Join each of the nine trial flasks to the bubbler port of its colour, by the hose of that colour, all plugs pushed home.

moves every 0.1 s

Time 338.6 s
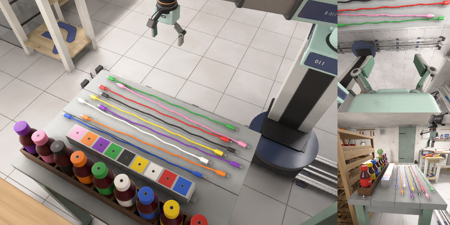C553 R498646444500600500413500549096e523594446

hold
B500498500
B500492500
B500483500
B500473500
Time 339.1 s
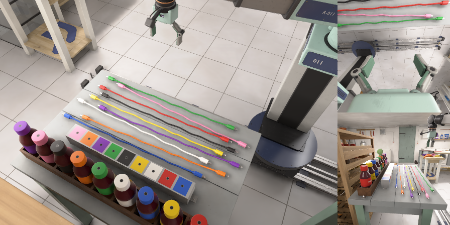C553 R496645445500600500413500549096e520594447

B501464500
B501456500
B501449500
B500443500
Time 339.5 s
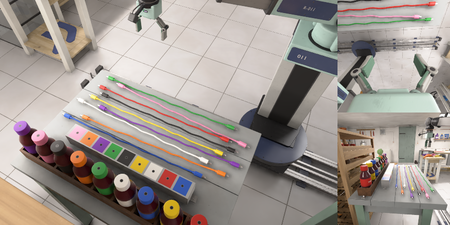C553 R481645453500600500413500549096e505594455

B501438500
B501433500
B501429500
B501426500
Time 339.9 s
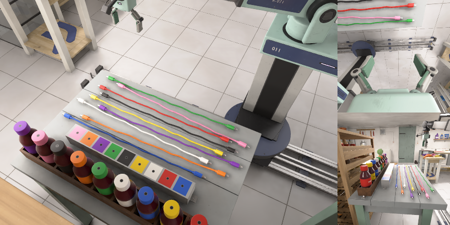C553 R457645466500600500413500549096e482594468

B501425500
B501425500
B501426500
B501427500
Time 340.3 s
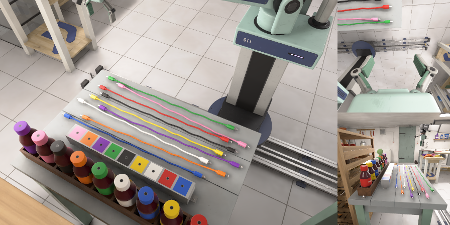C553 R430646481500600500413500549096e454594483

B501430500
B501434500
B501440500
B501446500
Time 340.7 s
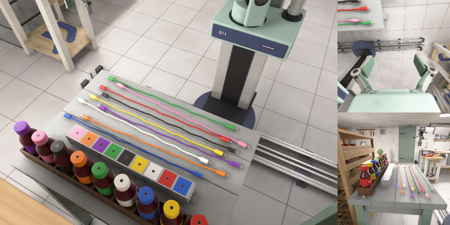C553 R406646494500600500413500549096e430594496

B500452500
B500460500
B501468500
B501477500
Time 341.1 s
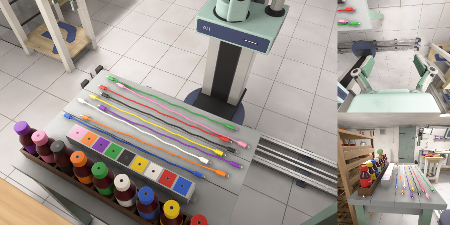C553 R391646502500600500413500549096e415594504

B500485500
hold
hold
hold
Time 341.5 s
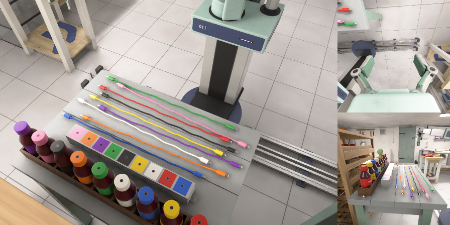C553 R388646504500600500413500549096e412594506

hold
hold
hold
R501500499
R505501494
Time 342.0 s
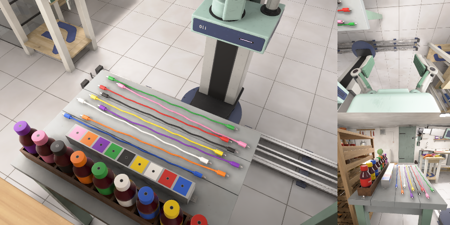C553 R388646504500600500413500549096e412594506

R511501486500500500460
R522502473501501500460
R531504461501502499460
R541505450502502499460
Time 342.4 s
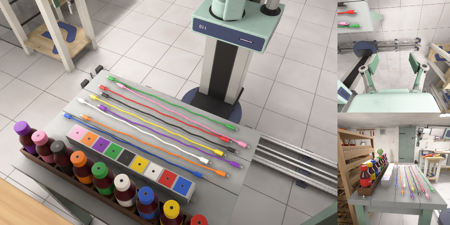C553 R394646497500600501413500550065e418595499

R546506443502503499461
R550506440502503499500
R551506438501503498500
R551506438501503498500
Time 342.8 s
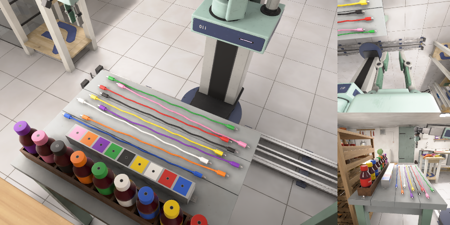C553 R409648478501600503415500552027e432597482

R551506437501503498500
R551506437502503498500
R551506437502503498500
R551506438502503498500
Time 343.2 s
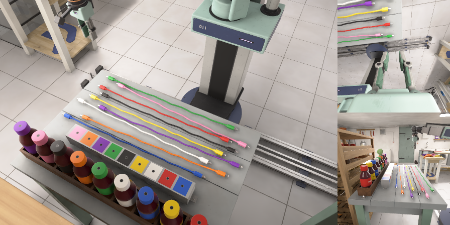C553 R426650457504600505417500555027e446599464

R551506438501503498500
R551506438501503498500
R551506437501503498500
R551506437502503498500
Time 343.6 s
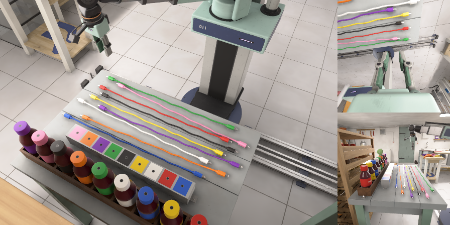C553 R443652436505600507419500558027e460601446

R551507437502504498500
R551507437
R551506437501503498500
R551506437501503498500
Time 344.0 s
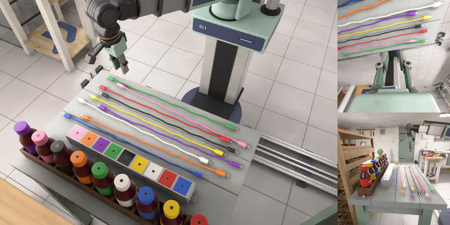C553 R459654416507599510421500561027e473603427

R551506438502504498500
R551506438502504498500
R551506438
R551506437501503498500
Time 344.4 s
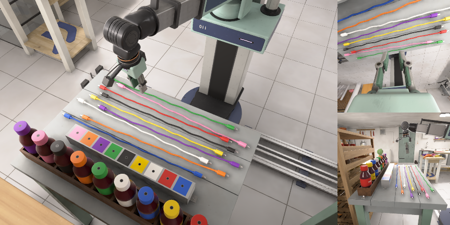C553 R476656395509599512423499564027e486604408

R550506438501503498500
R547506442
R542505448501502499500
R533504459
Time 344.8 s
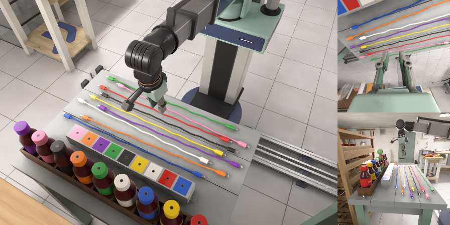C553 R492658376511599513425499566027e497606390

R524503470
R514502483
hold
hold
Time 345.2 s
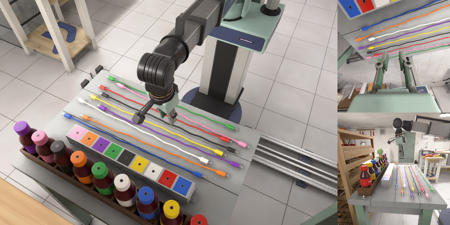C553 R498659368511598514425499567027e502607382

hold
hold
R504505496500505496500
R509512491501511492500
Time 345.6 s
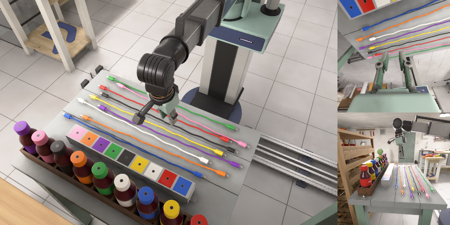C553 R499660367513598513427501569027e502607382

R515520486502519487500
R518524482504525483500
R521526480504529480500
R522527478504531478500
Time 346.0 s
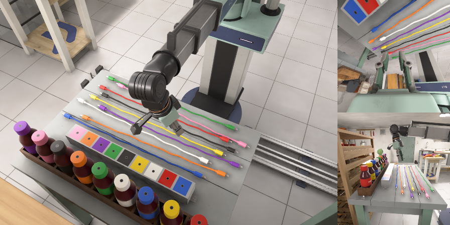C553 R505667361535593510450510586027e497615378

R523527478504532478500
R523526477504532478500
R524524476504532478500
R524523475504532478500
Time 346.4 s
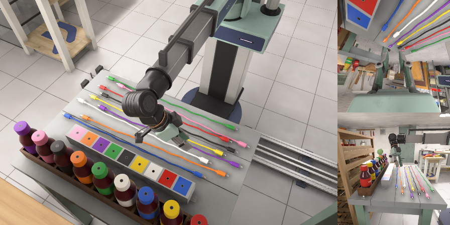C553 R513676354558581497487513598027e492628377

R524521475504532479500
R524522475504532479500
R521525478504532479500
R516529482504530479500
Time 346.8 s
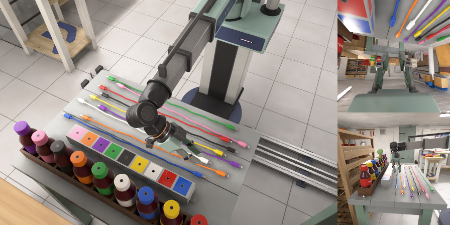C553 R520684346571566477525507597027e491642380

R510534489503524483500
R504536495502517489500
R502535498
R500529500500504498500
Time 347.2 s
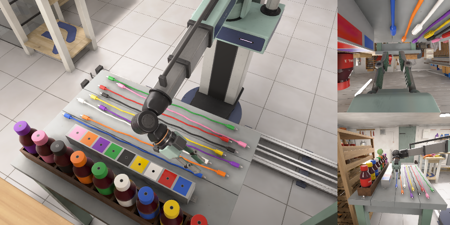C553 R522695344574557465543500590027e492657385

R500519500
R500510500
hold
hold
hold
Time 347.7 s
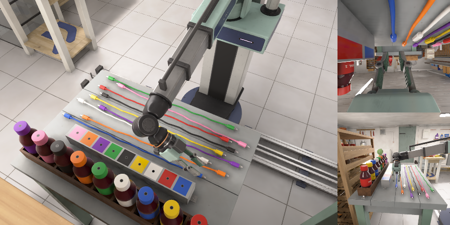C553 R522699344574557464544500590027e492661385

R500506501
R500513501
R500520501
R500522500
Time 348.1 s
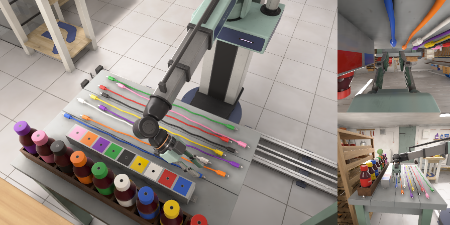C553 R522703344574557464544500590027e492664385

R500521500501501500500
R500519500
hold
R500507501
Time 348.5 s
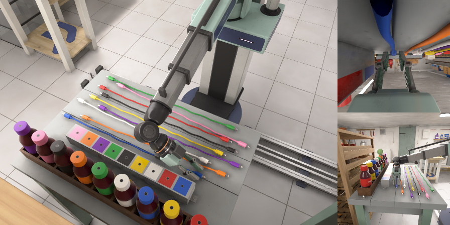C553 R522709344574557464544499590027e492669385

R500502500
R500500500500500500473
R500500500
hold
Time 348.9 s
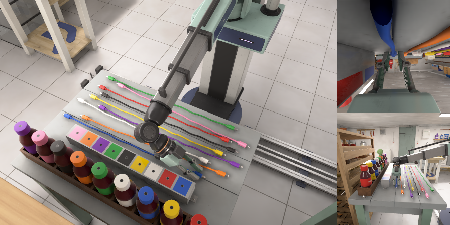C553 R522709344574557464544499590015e492670385

hold
hold
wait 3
R500493500
R500487500500499501500
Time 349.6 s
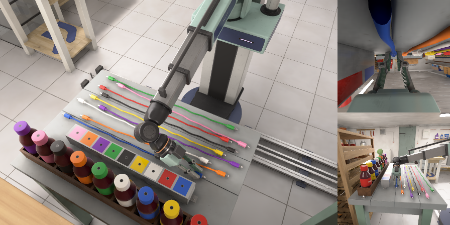C553 R522709344574557464544499590015e492670385

R500480500499497506500
R500478500498493511500
R499477500497489519500
R499477500496485525500
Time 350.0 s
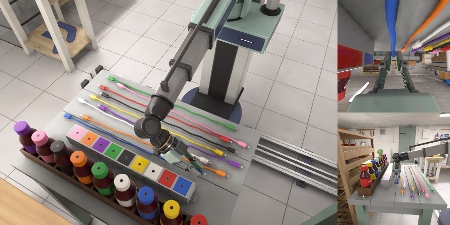C553 R522702344570564467538505592015e494660384

R498477500495483530500
R498477499495481532500
R497477498495481533500
R497477496495481533500
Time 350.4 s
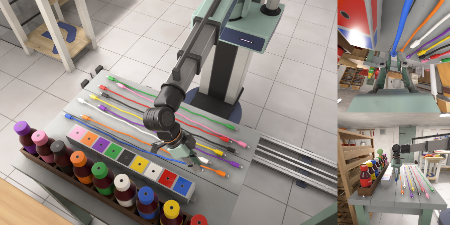C553 R521694344549583476514520597015e504644380

R497477496495481533500
R496477495495481533500
R496477494495481533500
R496476493495481533500
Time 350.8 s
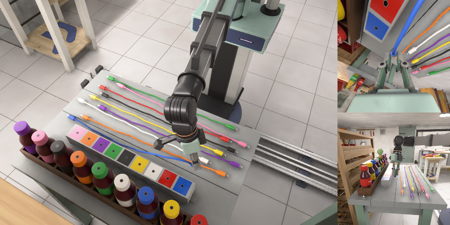C553 R520687342520595478484525596015e517632378

R496476493494481533500
R496477491494481533500
R495485488495481533500
R493493483495481533500
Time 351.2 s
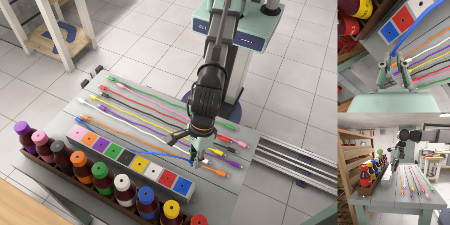C553 R519679339489596473455520587015e531626379

R492503481495481532500
R490509482495482530500
R488513484496486524500
R488516486497490517500
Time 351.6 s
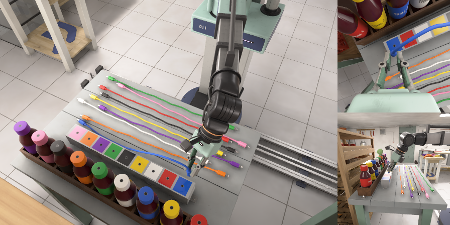C553 R515681333464586464434504575015e540632379

R487516487
R489515489
R492509493
R496505497500500501500
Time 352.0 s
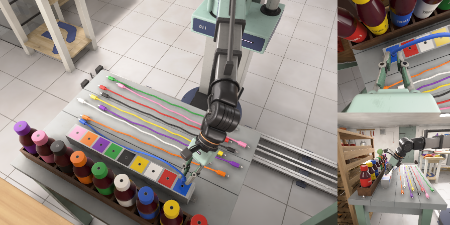C553 R512686330459582461431500572015e539638377

hold
hold
R500500500
hold
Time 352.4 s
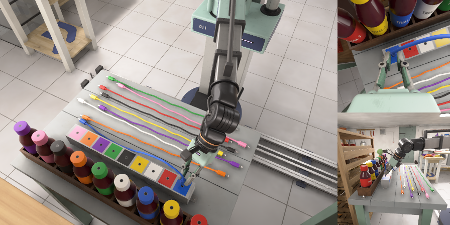C553 R511687329459582461431500572015e540638376

hold
hold
R500501500
R499505500
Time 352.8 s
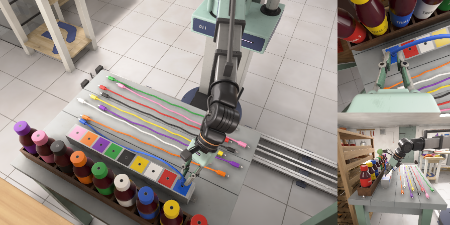C553 R511687329459582461431500572015e539638376

R499510500
R499516500
R500519500
R500521500
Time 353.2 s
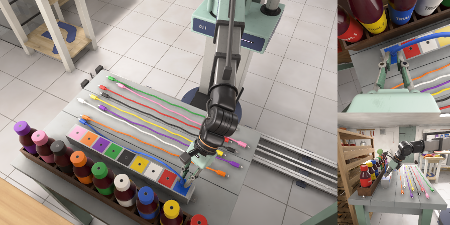C553 R511691330458582461431500572015e539642376

R500522500
R500520500
R500517499
R499512499
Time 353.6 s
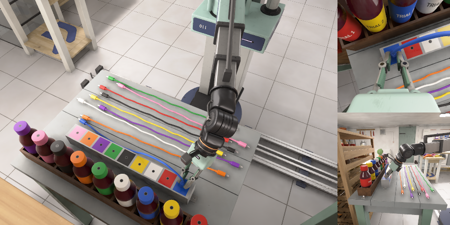C553 R511694330457580459431500572015e540645377

hold
R499513499
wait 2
R499509499
R500505499
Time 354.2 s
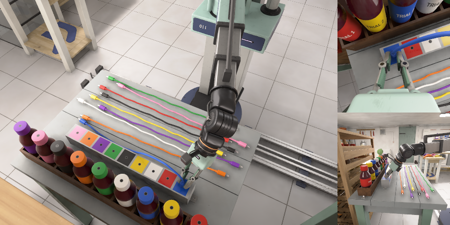C553 R511694330457580459431500572015e540645377

R500502499
R500499499
R500498499
hold
